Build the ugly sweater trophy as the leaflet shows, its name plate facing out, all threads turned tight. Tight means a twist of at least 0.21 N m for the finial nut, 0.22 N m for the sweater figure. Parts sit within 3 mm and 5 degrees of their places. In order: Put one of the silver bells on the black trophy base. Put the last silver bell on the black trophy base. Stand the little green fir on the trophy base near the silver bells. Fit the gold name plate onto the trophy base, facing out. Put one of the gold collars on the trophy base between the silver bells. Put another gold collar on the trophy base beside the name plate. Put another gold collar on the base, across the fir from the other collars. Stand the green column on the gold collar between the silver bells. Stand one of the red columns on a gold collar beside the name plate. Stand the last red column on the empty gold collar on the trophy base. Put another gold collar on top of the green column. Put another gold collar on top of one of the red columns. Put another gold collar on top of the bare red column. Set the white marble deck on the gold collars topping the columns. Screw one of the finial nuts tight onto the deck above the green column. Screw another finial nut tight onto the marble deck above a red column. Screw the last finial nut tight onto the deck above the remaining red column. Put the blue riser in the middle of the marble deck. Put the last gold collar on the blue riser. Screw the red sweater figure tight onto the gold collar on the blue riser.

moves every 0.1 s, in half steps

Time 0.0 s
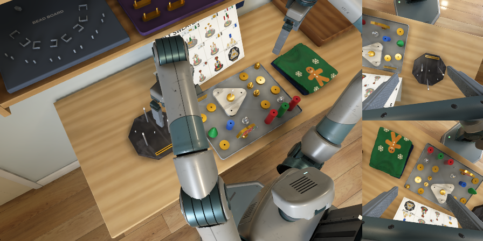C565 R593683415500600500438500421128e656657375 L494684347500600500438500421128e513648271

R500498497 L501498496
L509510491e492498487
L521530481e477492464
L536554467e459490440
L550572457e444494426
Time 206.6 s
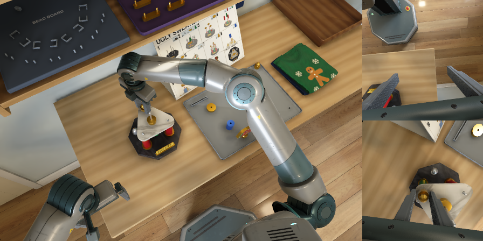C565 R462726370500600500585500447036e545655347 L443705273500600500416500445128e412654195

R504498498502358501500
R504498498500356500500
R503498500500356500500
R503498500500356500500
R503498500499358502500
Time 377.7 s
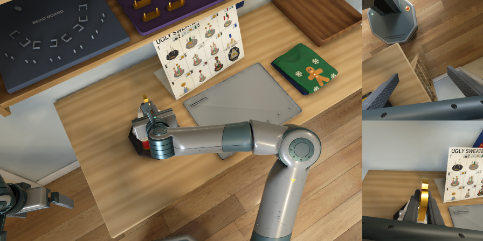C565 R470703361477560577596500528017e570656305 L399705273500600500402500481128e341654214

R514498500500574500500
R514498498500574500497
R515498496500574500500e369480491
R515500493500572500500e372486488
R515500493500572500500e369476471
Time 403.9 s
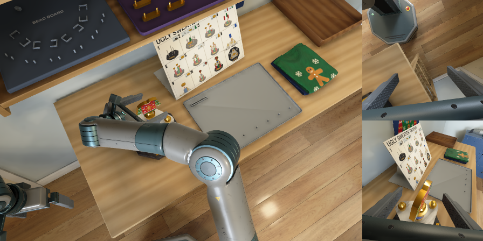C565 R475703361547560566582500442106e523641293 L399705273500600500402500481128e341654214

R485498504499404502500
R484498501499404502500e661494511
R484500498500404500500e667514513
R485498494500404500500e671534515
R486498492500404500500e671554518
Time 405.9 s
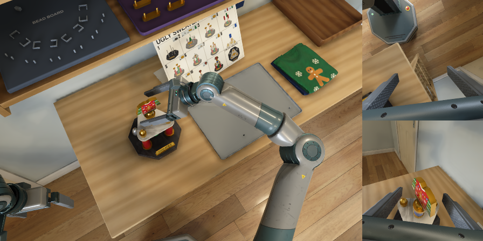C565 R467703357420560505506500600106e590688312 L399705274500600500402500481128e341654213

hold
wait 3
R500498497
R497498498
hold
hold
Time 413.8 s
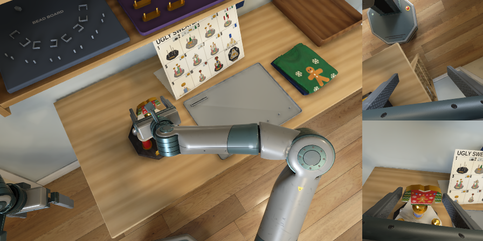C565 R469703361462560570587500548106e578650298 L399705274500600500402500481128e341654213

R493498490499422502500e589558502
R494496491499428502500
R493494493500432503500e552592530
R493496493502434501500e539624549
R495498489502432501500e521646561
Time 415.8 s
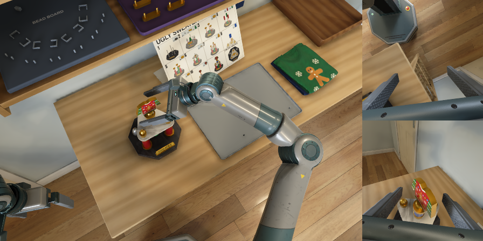C565 R466703357420560505507500600106e590689312 L399705274500600500402500481128e341654213

R501498498500500500460
R501498498500500500460
R501498498500500500460
R501498498500500500460
R500498497500500500465
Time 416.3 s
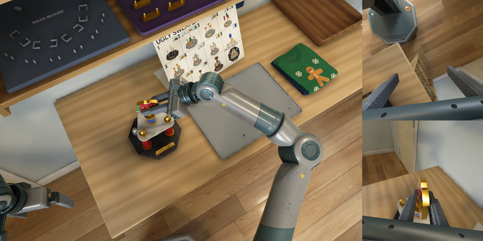C565 R466703357420560505506500600016e590689312 L399705274500600500402500481128e341654214

hold
hold
hold
R503498500500504500500
R502498501500516500500
R502498504500532500500
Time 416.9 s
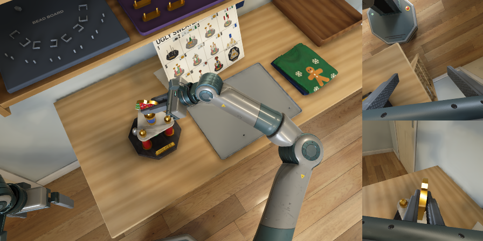C565 R466703357420560507510500600016e590688312 L399705274500600500402500481128e341654213

R503498507500550500500
R504498508500564500500
R506498509500568500500
R507498507500570500500
R509498509500570500500
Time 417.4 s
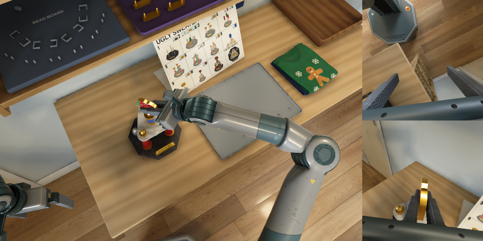C565 R467703359429560537546500589016e593675306 L399705273500600500402500481128e341654214

R509498509500572500500
R510496510502574501500
R511496508502574501500e417436500
R513494506502574501500e403438502
R514494505502574501500e391440502
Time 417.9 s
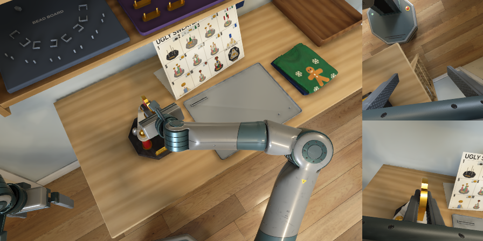C565 R469703361461560570587500549016e579660305 L399705273500600500402500481128e341654214

R513496502502574501500e382446500
R514498500500574500500e375454497
R514498500500574500500e371462495
R516498499500574500500e371472495
R517498497500574500500e373482493
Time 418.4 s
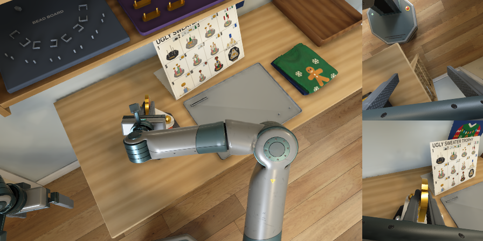C565 R471703362503560580600500496016e553650304 L399705273500600500402500481128e341654214

R516498494500572500500e374490492
R515500493500572500500e371482478
R513498492500572500500e367472460
R514498490501572498500e364476453
R512496489503568500500e375488456
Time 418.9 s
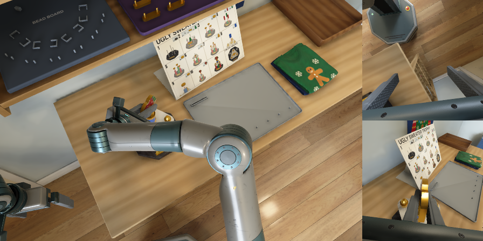C565 R474703361544560566584499445016e526645298 L399705273500600500402500481128e341654214

R510496490502556501500e399508473
R507496493502540501500e430518488
R505496496502522501500e461518500
R504498498500510500500
hold
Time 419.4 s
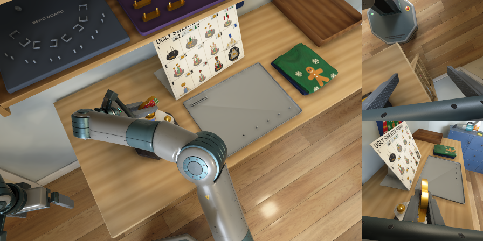C565 R475703360561560552565500424016e513647295 L399705274500600500402500481128e341654214

hold
hold
R502498497500512500492
R503498495500524500492
R505498493500532500494
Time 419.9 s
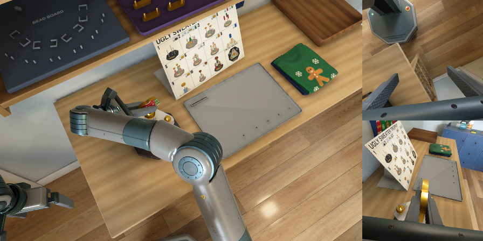C565 R475703360565560546558500419012e510648295 L399705273500600500402500481128e341654214

R505498493500532500494
R503498495500524500494
hold
R502498497
hold
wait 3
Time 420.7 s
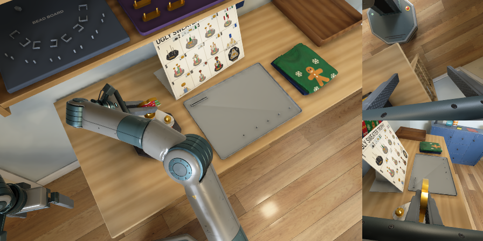C565 R476703359570560538548500412011e505652296 L399705273500600500402500481128e341654214

R501498498500502500540
R501498498500502500540
R502498497500502500540
R504500498500500500519
hold
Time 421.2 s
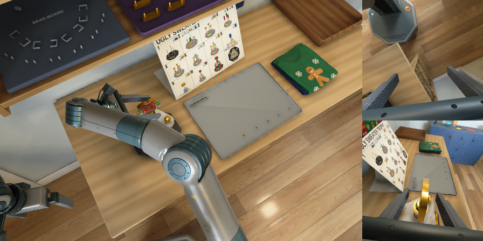C565 R476703359570560538548500412070e504653296 L399705273500600500402500481128e341654214

R504498498
R490494493500496500500
R470486484500490500500
R450474467502480501500
R438460446502472501500
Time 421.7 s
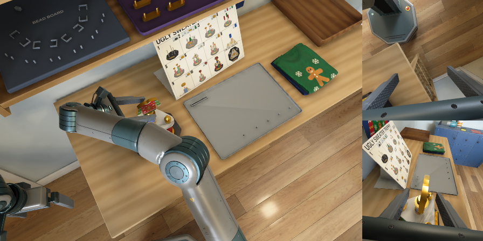C565 R470701356567560543554500416070e503651294 L399706274500600500402500481128e341654214

R440446428502466501500e493438441
R451436417500464500500e503422426
R462432412500464500500e514420424
R467432411500466500500
R472438419499470502500
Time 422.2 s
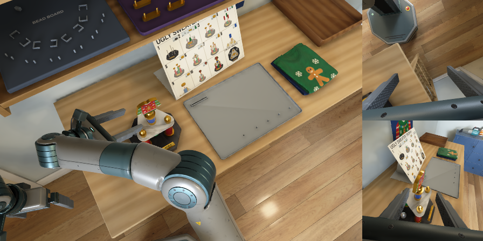C565 R459687339554559560574500433070e505636279 L399705273500600500402500481128e341654214

R478448433499476502500
R486464454499482502500
R494480474
hold
hold
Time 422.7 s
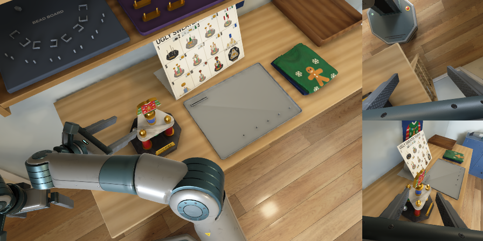C565 R457682331547560565581501441070e508630273 L399705273500600500402500481128e341654214

hold
hold
hold
hold
hold
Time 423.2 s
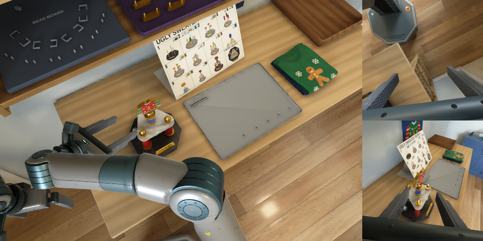C565 R457682331547560564580501441070e508630273 L399705273500600500402500481128e341654214

R504500498
hold
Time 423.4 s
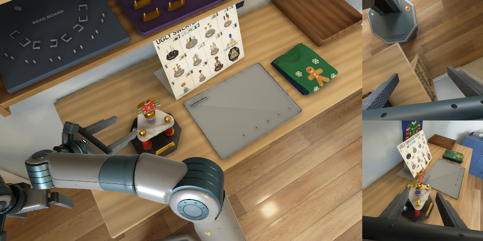C565 R457682331547560564580501441070e508630273 L399705273500600500402500481128e341654214

hold
hold
hold
hold
hold
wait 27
done
